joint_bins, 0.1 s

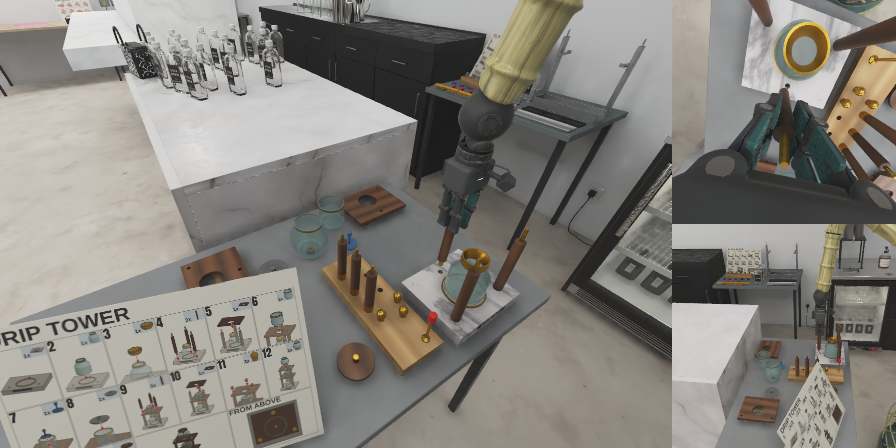R joints 136 34 -17 120 -57 -13 47, 522 -514 953, 0 -1 -100, 45 89 -1, 18. Torso joints 819. Camera 480 78 1382, 39 -67 -64, -87 -50 0

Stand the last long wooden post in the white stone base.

128 127 128 129 128 129 129 0 128
